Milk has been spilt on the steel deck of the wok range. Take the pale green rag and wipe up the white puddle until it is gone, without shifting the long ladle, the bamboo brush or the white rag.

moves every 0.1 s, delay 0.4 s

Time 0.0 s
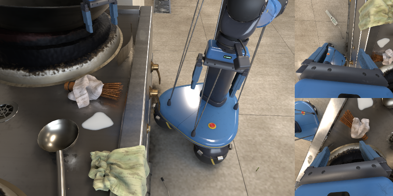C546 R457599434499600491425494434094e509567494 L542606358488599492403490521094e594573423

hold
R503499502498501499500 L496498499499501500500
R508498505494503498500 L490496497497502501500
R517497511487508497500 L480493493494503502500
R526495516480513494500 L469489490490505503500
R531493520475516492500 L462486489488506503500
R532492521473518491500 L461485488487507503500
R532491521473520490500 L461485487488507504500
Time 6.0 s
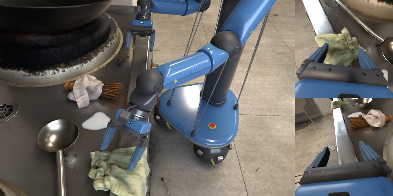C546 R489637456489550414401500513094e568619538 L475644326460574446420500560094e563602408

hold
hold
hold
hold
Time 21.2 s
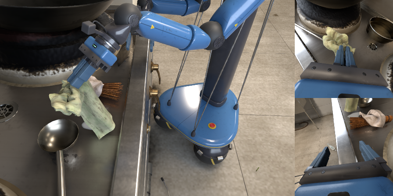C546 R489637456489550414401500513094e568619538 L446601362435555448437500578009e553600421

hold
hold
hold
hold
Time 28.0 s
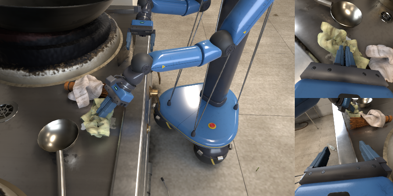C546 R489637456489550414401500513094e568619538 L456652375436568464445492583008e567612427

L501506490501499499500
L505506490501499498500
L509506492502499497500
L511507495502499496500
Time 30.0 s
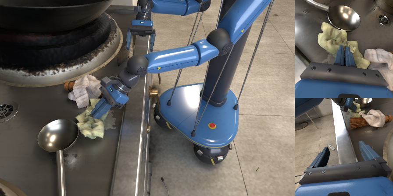C546 R489637456489550414401500513094e568619538 L451651373434565463445491583008e564609426

L509506485501497497500
L510507485501497497500
L512507486502498496500
L513506489502498496500
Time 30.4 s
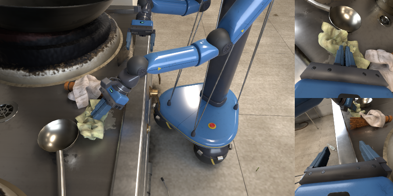C546 R489637456489550414401500513094e568619538 L452651371435566463444491582008e564609425

L514507496502499496500
L514507504
L511507511501501497500
L506507515
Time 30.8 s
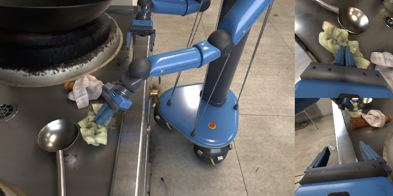C546 R489637456489550414401500513094e568619538 L456651366438568462441491580008e564609423

L498507515501502498500
L492506513500503500500
L487506509499502501500
L485506504499501501500
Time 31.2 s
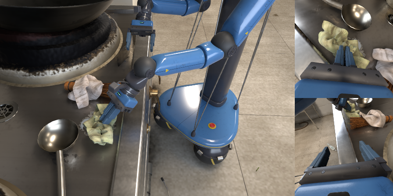C546 R489637456489550414401500513094e568619538 L461652368439570463441492580008e568612424

L486505498500501501500
L489505493500500501500
L497506488500499499500
L504506486501498498500
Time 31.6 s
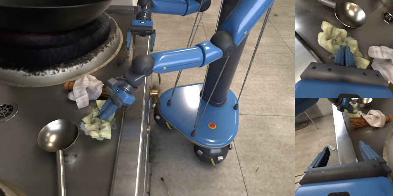C546 R489637456489550414401500513094e568619538 L457652372437568463443492582008e568612426

L509506485502497497500
L511507487
L513507494501499496500
L515507502502499496500
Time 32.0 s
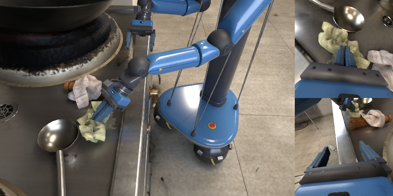C546 R489637456489550414401500513094e568619538 L454651369436567462443491582008e564609424

L513507509502500497500
L508507513501502498500
L500506515
L494506514500502499500
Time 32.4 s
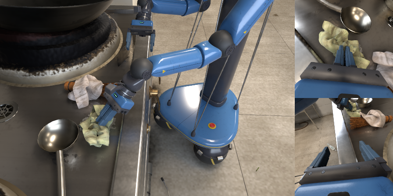C546 R489637456489550414401500513094e568619538 L458651366439569462441491580008e565610423

L488506511500503500500
L485506506499502501500
L485506500499501502500
L487505494
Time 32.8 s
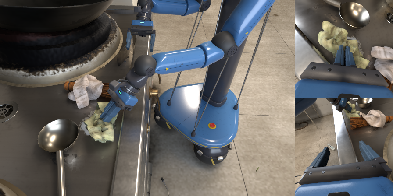C546 R489637456489550414401500513094e568619538 L460652370439570463442491581008e569612425

L495505488500499499500
L503506484501497498500
L507506481501497497500
L509507480501497497500
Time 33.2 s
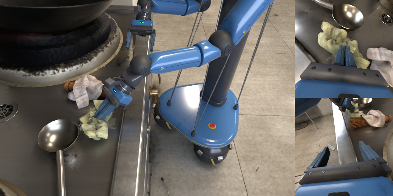C546 R489637456489550414401500513094e568619538 L454651371435567463444491582008e565610425

L509507479501497497500
L509506478502497497500
L507507476501496497500
L506507473501496497500
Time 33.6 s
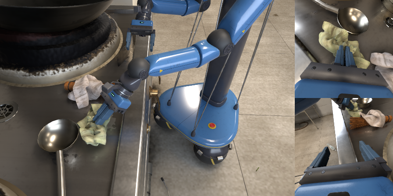C546 R489637456489550414401500513094e568619538 L455651365438568461441492580008e564609423

L505506473501496498500
L505506472501496498500
L505507472500496498500
L505506472500495498500
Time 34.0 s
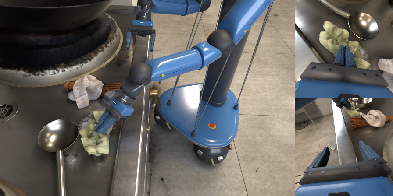C546 R489637456489550414401500513094e568619538 L458652355441570459437492577008e562606418

L504506473501495497500
L504507472501496497500
L505506474500496498500
L505506478500496498500
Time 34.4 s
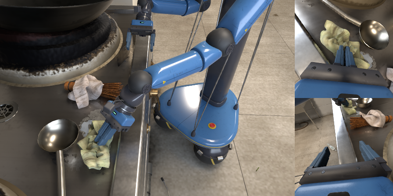C546 R489637456489550414401500513094e568619538 L460652345444570456433492574008e560603413

L503506486
hold
hold
hold
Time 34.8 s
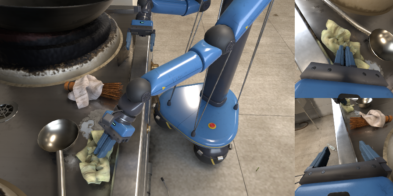C546 R489637456489550414401500513094e568619538 L461652334447571454429492570008e557596407

L500506503500496499500
L497505509500491500500
L494504516499487501500
L492503521499484501500
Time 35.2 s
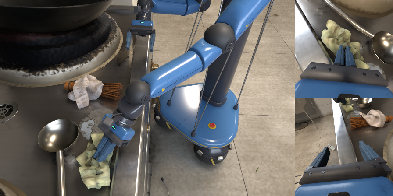C546 R489637456489550414401500513094e568619538 L461652332448571453428493569008e555594405

L491503523499484501500
L491503522499485501500
R500500499 L492503518500488500500
L493504516501491500500
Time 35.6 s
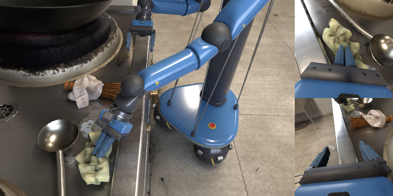C546 R489637456489550414401500513094e568619538 L460652336454570445419492558008e554595409

L494504515501493500500
L496505515500494499500
L497505515501496499500
L498504514501497499500
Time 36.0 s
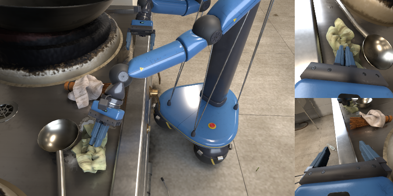C546 R489637456489550414401500513094e568619538 L456651344464568436409491541008e547592414

L499504514
L500504513501498499500
L500505513
R499500500 L499505514501498499500
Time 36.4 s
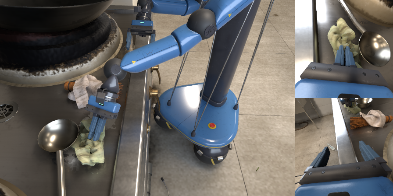C546 R489637456489550414401500513094e568619538 L454652350469568434407491535008e543588417

L499504513
L499504513
L499505513
L499505512
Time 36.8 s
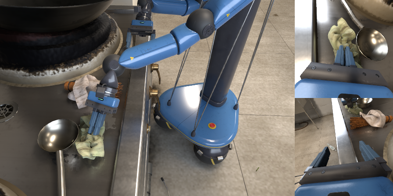C546 R489637456489550414401500513094e568619538 L453652355471568433406491533008e543589420

L500504512
L502504512
L506505508
L510505502
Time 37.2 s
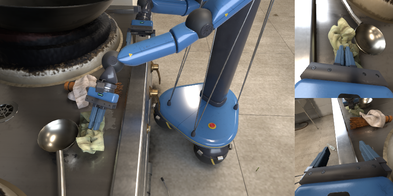C546 R489637456489550414401500513094e568619538 L452652360471568433406492532008e542590423

L511504495
L509504488
L506505485
L504505484
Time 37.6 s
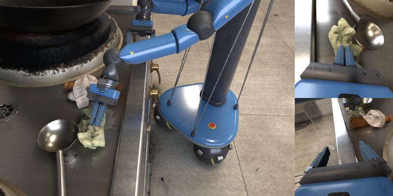C546 R489637456489550414401500513094e568619538 L453652364471568433406491532008e544593425

L502505489
hold
L502504498
hold
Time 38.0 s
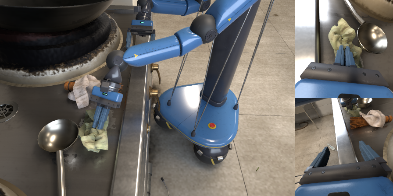C546 R489637456489550414401500513094e568619538 L456652359471568433406491532008e547596424

hold
L500505492
L499504487
L496504488
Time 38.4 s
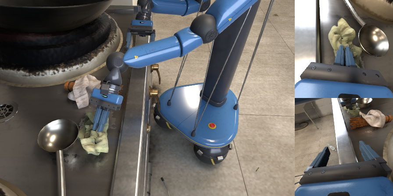C546 R489637456489550414401500513094e568619538 L456652358471569433406491532008e547595423

L494505494
L494504502
L495503509500499500500
L496504512
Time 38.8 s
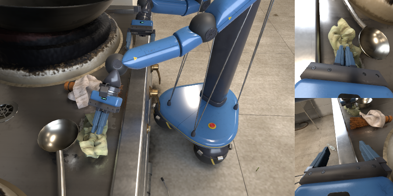C546 R489637456489550414401500513094e568619538 L456652355471569433406491532008e546593421

L498504513
L499504514
L500504513
L504504511
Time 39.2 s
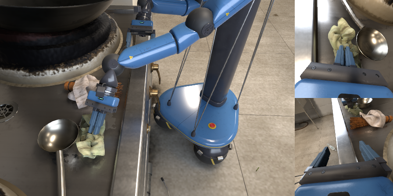C546 R489637456489550414401500513094e568619538 L453652356471568433405491531008e542588421

L506504509
L507504502
L506504495501500499500
L504505490
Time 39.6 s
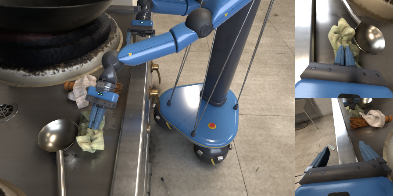C546 R489637456489550414401500513094e568619538 L453652361471568432405491531008e543591424

L502504487
L501504485
L501504485500500499500
L501504485500501499500
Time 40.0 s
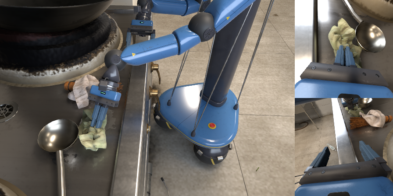C546 R489637456489550414401500513094e568619538 L454652361471568433406491532008e546594424

L502504485
L503504483501502499500
L503504482501504499500
L505504480500506499500
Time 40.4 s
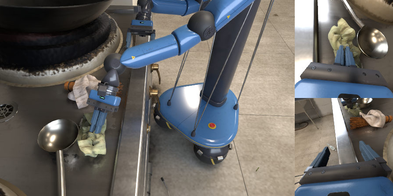C546 R489637456489550414401500513094e568619538 L454652355471568433406491533008e544591421

L508504479500508499500
L509504477500510499500
L510505476500512499500
L510504475500512499500
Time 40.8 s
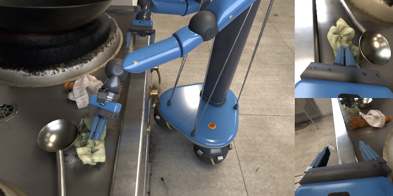C546 R489637456489550414401500513094e568619538 L455652349467569435408491537008e544590417

L510504474500511499500
L509504476500510500500
L508504479500509500500
L505504487
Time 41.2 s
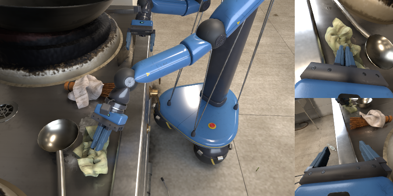C546 R489637456489550414401500513094e568619538 L458652339458569441415492552008e551594413

hold
hold
hold
L502499494
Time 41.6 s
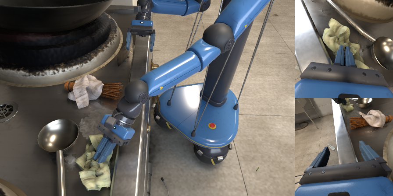C546 R489637456489550414401500513094e568619538 L462652330449568447423491563008e555594406

L505494489500500498500
L507492482498500497500
R500500500 L508492478496499497500
L507496481495498497500
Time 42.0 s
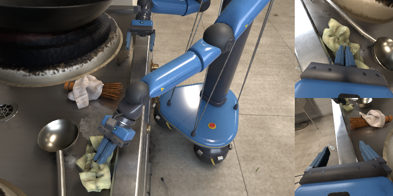C546 R489637456489550414401500513094e568619538 L462652330449568447423491563008e555594406

L505499487495498498540
L503500493497499499540
L501500498499500499540
L500500500500500499540
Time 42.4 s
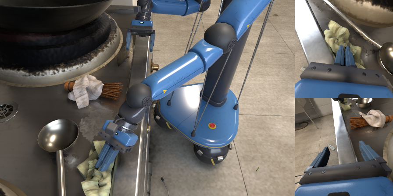C546 R489637456489550414401500513094e568619538 L465649322453568444421496562008e555592403

L500500500500500500540
L500499500500500500540
L500500500500500500528
hold
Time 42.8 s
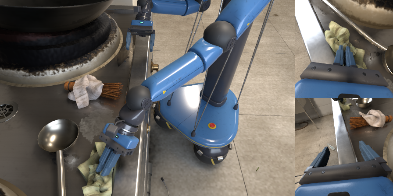C546 R489637456489550414401500513094e568619538 L466649319455567441421500561024e554590401

hold
hold
hold
hold
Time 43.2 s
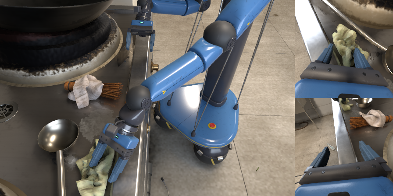C546 R489637456489550414401500513094e568619538 L466649319455567441421500561066e554590401

L504493505500500500505
L508485511500500500514
L513478516
L516472520500500500515
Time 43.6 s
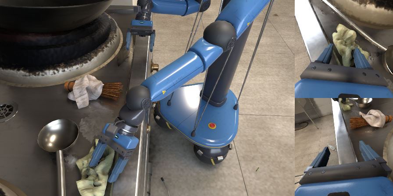C546 R489637456489550414401500513094e568619538 L466649319455567441421500561066e554590401

L519470525
L521470528501500499505
L522471528
L521473527501500499503
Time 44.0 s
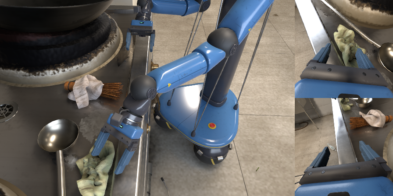C546 R489637456489550414401500513094e568619538 L470642324455567441421500561086e559598406

L517478522501500498500
L512484515
L506493507501500499500
hold
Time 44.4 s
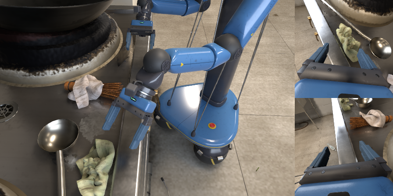C546 R489637456489550414401500513094e568619538 L480627338455568442421500561094e570610416

L500499499
hold
hold
L500500500
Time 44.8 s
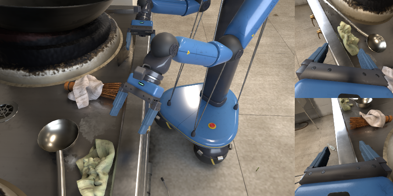C546 R489637456489550414401500513094e568619538 L484623342456569443421500561094e571611418

hold
hold
hold
hold
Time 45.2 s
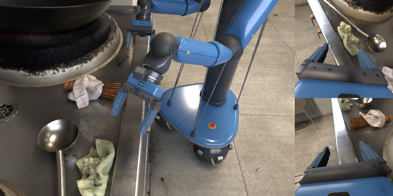C546 R489637456489550414401500513094e568619538 L484623342456570443421500561094e571611418

hold
hold
hold
hold
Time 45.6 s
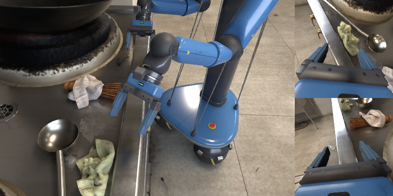C546 R489637456489550414401500513094e568619538 L484623342456570443421500561094e571611418

hold
hold
hold
hold
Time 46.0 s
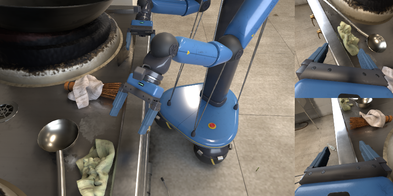C546 R489637456489550414401500513094e568619538 L484623342456570443421500561094e571611418

hold
hold
hold
hold
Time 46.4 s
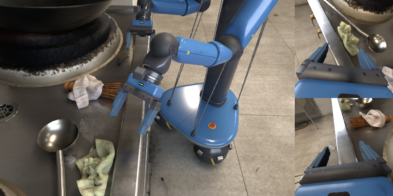C546 R489637456489550414401500513094e568619538 L484623342456570443421500561094e571611418

done
